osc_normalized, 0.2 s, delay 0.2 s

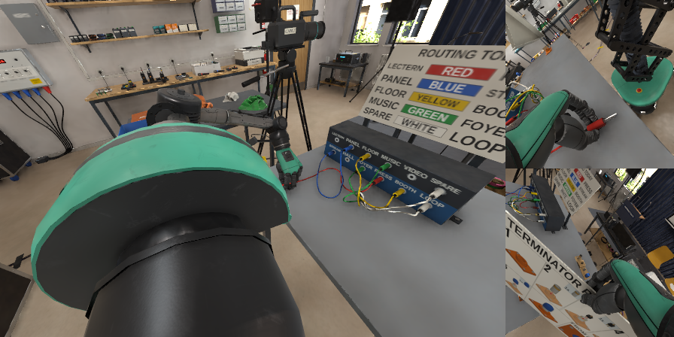R 582 -330 372, -6 0 -100, 71 70 -4, 0, tips 16 40 125, 22 52 126, 5 51 123, -12 48 122, -27 49 108. L 313 480 15, -4 0 -100, -4 100 0, 12, tips 15 -32 125, 24 -59 126, 6 -60 126, -10 -40 66, -21 -39 60. Base. Head 69 37. Camera 72 81 479, 23 74 -63, 93 -36 -9

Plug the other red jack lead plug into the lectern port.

[0.000, 0.000, 0.000, 0.000, 0.000, 0.000, 1.00, 0.000, 0.000, 0.000, 0.000, 0.000, 0.000, 0.000, 0.000, 0.000, 0.000, 0.000, 0.000, 0.000, 0.000, 0.000, -0.003, -0.002, -0.001, 0.000, 0.000, 0.000, 1.00, 0.006, -0.088, -0.032, -0.007, 0.045, -0.014, -0.006, 0.034, -0.014, 0.000, 0.000, -0.013, 0.006, 0.000, -0.013, 0.000, 0.000, 0.000, 0.000, 0.000]
